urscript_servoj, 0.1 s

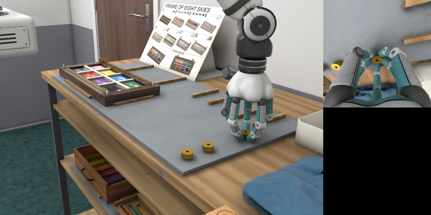R joints 36 57 83 0 40 30, 555 -356 29, 0 0 -100, 40 -92 0, 24, tips 0 -20 147, 20 -7 147, 11 16 147, -12 16 147, -19 -6 147. Torso joints 776. Base. Camera -13 -855 369, 51 78 -36, 83 -55 0
servoj([0.6256, 0.9890, 1.4468, 0.0027, 0.7049, 0.5288])
rq_move(216)
set_thumb([0.000, -0.020, 0.147])
set_index([0.020, -0.007, 0.147])
set_middle([0.011, 0.016, 0.147])
set_ring([-0.012, 0.016, 0.147])
set_little([-0.019, -0.006, 0.147])
set_torso([0.776])
set_base([0.000, 0.000, 0.0000])

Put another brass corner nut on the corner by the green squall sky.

rq_move(242)
set_thumb([0.000, -0.016, 0.147])
set_index([0.015, -0.005, 0.147])
set_middle([0.010, 0.014, 0.146])
set_ring([-0.010, 0.013, 0.147])
set_little([-0.018, -0.005, 0.146])
